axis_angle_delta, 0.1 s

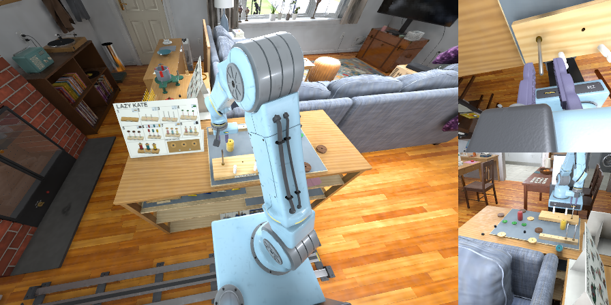R 492 127 195, 0 0 -100, -3 -100 0, 23. Base. Head -10 52. Camera 14 171 716, 61 -11 -79, -18 -98 0

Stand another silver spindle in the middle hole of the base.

position: 5.1 -0.5 0.3; rotation: -0.09 0.79 0.61 0.1
base: 0.0 0.0 0.0
